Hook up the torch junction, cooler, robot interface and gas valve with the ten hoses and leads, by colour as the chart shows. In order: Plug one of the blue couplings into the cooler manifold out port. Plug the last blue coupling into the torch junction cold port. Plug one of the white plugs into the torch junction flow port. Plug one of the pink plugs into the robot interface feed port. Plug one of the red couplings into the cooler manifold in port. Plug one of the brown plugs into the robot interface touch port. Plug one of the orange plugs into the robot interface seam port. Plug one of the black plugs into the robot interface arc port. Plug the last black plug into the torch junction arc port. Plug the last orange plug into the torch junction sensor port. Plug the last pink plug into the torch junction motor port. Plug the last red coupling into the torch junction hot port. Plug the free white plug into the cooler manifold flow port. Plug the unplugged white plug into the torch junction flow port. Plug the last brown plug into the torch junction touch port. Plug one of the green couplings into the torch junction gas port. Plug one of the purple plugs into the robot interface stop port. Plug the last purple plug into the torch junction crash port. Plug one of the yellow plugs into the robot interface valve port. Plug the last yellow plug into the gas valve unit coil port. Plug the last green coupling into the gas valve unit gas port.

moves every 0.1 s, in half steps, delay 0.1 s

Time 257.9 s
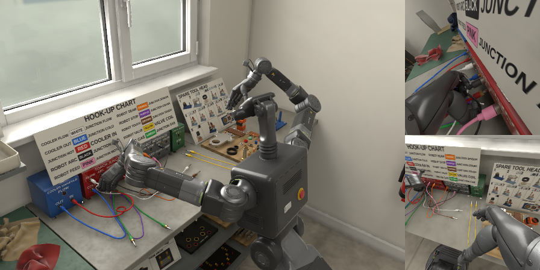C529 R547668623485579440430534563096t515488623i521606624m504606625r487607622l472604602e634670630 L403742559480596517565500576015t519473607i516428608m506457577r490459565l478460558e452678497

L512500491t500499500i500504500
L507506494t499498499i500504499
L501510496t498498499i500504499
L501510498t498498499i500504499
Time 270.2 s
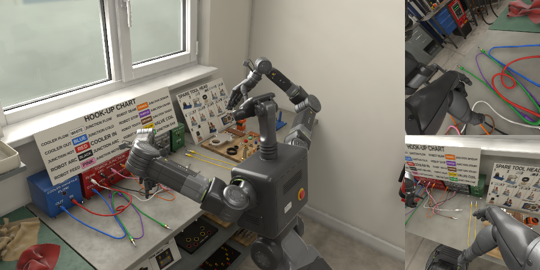C529 R547668622485579440430534563096t515488623i521606624m504606625r487607622l472604602e634670630 L445732545482598506460487591053t515500624i515406625m506456575r490460566l479461560e455664494

L495502497502438501500
L495502495503440503500
L495504495503440503500
L495502495503440503500
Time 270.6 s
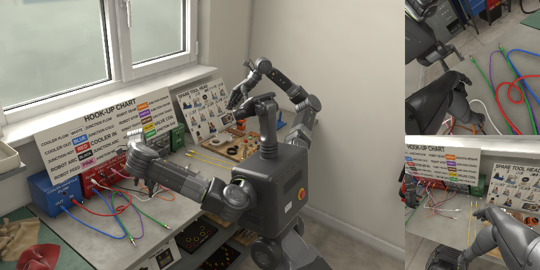C529 R547668622485579440430534563096t515488623i521606624m504606625r487607622l472604602e634670630 L444733545479598498424485563053t515500624i515406625m506456575r490460566l479461560e454665493

L497502497502440501500
L497502497502438501500
L495502495503440503500
L495502495501440504500
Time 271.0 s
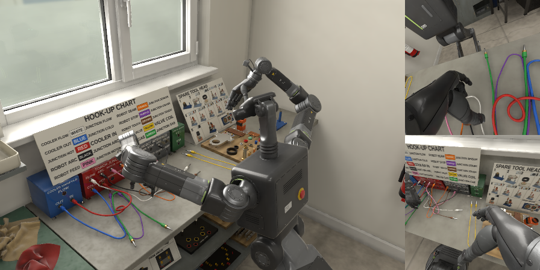C529 R547668622485579440430534563096t515488623i521606624m504606625r487607622l472604602e634670630 L443733544480598491405483527053t515500624i515406625m506456575r490460566l479461560e453666488

L495502495501440504500
L495502495500440502500
L495502495500440502500
L495502495501438504500
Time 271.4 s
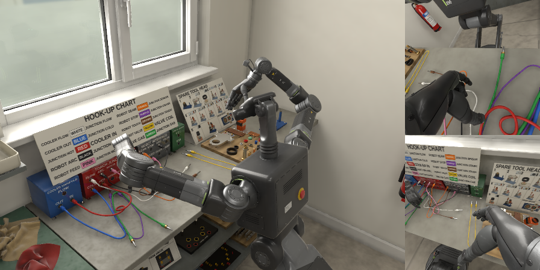C529 R547668622485579440430534563096t515488623i521606624m504606625r487607622l472604602e634670630 L442734544483597483403480487053t515500624i515406625m506456575r490460566l479461560e452667482

L495502495499438504500
L497500495499440502500
L497502495499440502500e496508458
L497502495500440502500
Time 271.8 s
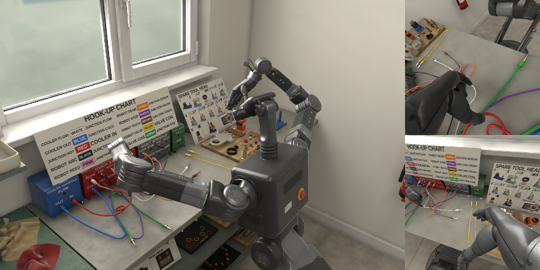C529 R547668622485579440430534563096t515488623i521606624m504606625r487607622l472604602e634670630 L441735543489597476417478449053t515500624i515406625m506456575r490460566l479461560e451666475

L495502495499440502500
L495504495499442502500e502500465
L497512495499452502500
L499522496500466502500e497514478
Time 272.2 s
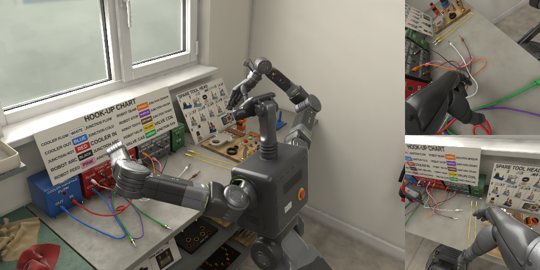C529 R547668622485579440430534563096t515488623i521606624m504606625r487607622l472604602e634670630 L440736542498596472444476421053t515500624i515406625m506456575r490460566l479461560e451667468

L499526496500482500500e491522490
L499530496e493530496
L501526498e494520501
L505518497
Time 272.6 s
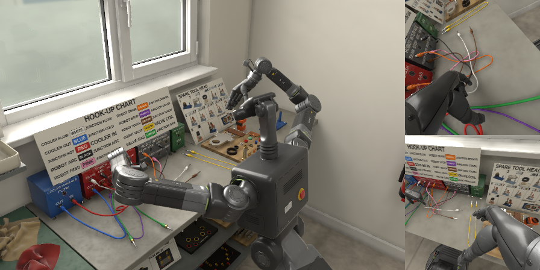C529 R547668622485579440430534563096t515488623i521606624m504606625r487607622l472604602e634670630 L440741541502596472457476413053t515500624i515406625m506456575r490460566l479461560e450670464

L513510487
L523502474
L532500461
L539498456
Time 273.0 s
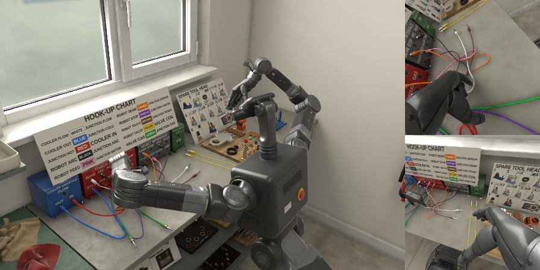C529 R547668623485579440430534563096t515488623i521606624m504606625r487607622l472604602e633671630 L442744540502596472457476413053t515500624i515406625m506456575r490460566l479461560e450671462

L542498453
L543498455
L543500455i500501501e510518446
L540498453
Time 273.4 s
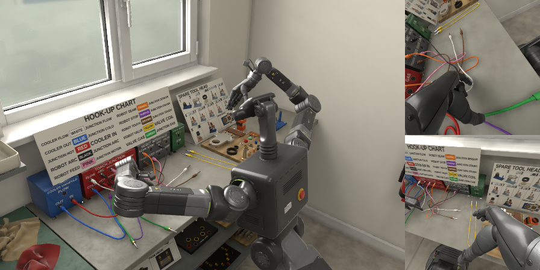C529 R547668622485579440430534563096t515488623i521606624m504606625r487607622l472604602e634671630 L450744531502596473457476413054t515500624i515406625m506456575r490460566l479461560e452671452

L540498453i501502501
L542498453
L544498452i501502500
L544500452
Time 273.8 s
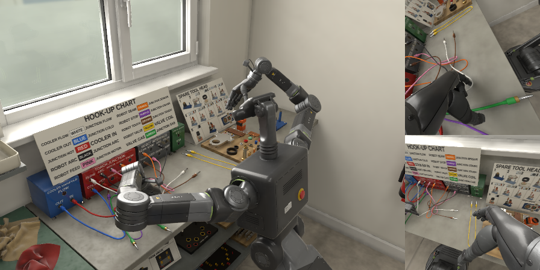C529 R547668622485579440430534563096t515488623i521606624m504606625r487607622l472604602e634670630 L458744523502596473458476413053t515500624i514407626m506456575r490460566l479461560e455675441

L548500451i503500500
L552502451i505499500
L557502447i506499500
L557500447
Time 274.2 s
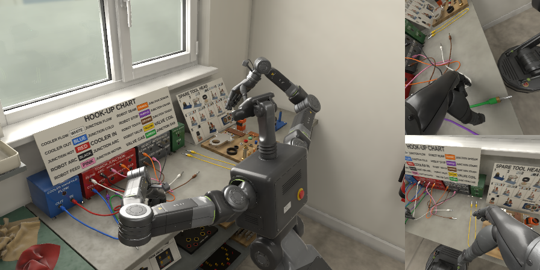C529 R546668622485579440430534563096t515488623i521606624m504606625r487607622l472604602e634671630 L464743515501597474460477412053t515500624i511407625m506456575r490460566l479461560e459678431

L554492452i507500501
L535476467i504501501
L510458491501500496500i499500500
L493444512508496492500i497500500
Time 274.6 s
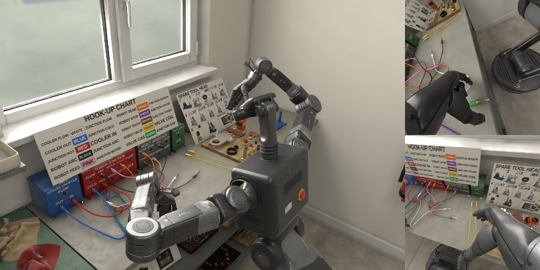C529 R548668622485579441430534563096t515488623i521606624m504606625r487607622l472604602e634670630 L473742506502596473458476412053t515500624i518407625m506456575r490460566l479461560e465683422

L475442535517490484500
L467448549523486476500
L467462549523486476500
L476474537519490483500
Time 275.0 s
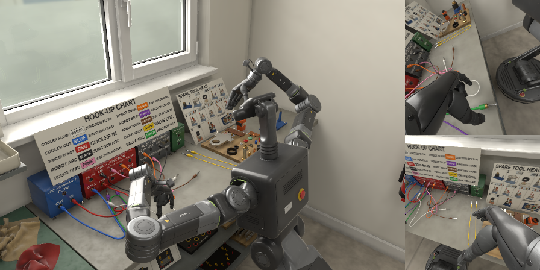C529 R547668622485579440430534563096t515488623i521606624m504606625r487607622l472604602e634670630 L470731512513598483461489408053t515500624i515407625m506456575r490460566l479461560e464682423

L486486520512494491500
L496494507
hold
hold
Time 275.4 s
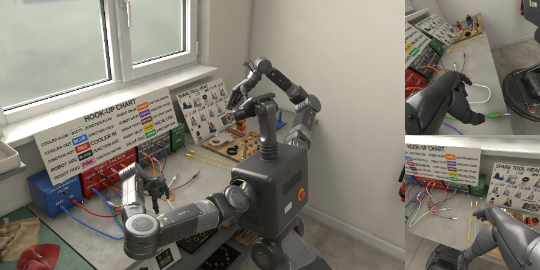C529 R547668622485579440430534563096t515488623i521606624m504606625r487607622l472604602e633670630 L467728517521597492465500406053t515500624i515407625m506456575r490460566l479461560e463682424

L507496519500506500500t500497500i500503500
L511492545500516500500t500494497i500509492
L513486581500528502500t500490491i500512486
L517484605500538502500t501487483i501511483
